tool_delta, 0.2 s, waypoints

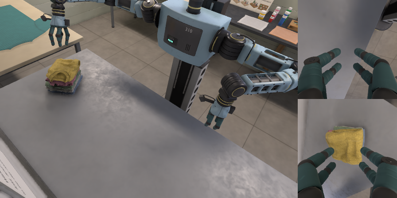R -428 568 882, -5 90 -44, 9 44 89, 53, tips 18 -35 131, 19 35 131, -19 34 131, -19 -34 131. L 331 637 462, 0 100 0, 42 0 91, 27, tips 19 22 131, 19 -21 131, -19 -21 131, -19 21 131. Base. Camera 787, 6 74 67, 100 -9 0

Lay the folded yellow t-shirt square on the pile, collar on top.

R496523508516500500501t500500500i500500500m500500500r500500500 L500500500500500500501t500501500i500500500m500499500r500501499
